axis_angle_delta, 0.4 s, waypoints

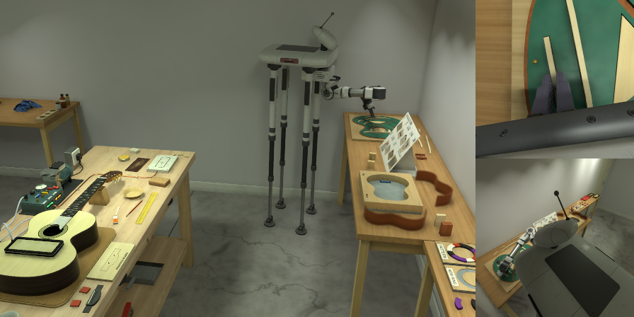R 535 289 41, 38 19 -91, 46 -89 0, 7. Base. Camera 846 -3214 1256, -35 83 -43, 92 38 -1

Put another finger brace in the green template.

position: 0.0 0.0 0.2; rotation: -0.32 0.91 0.27 0.3; gripper: 2.8
base: 0.0 0.0 0.0
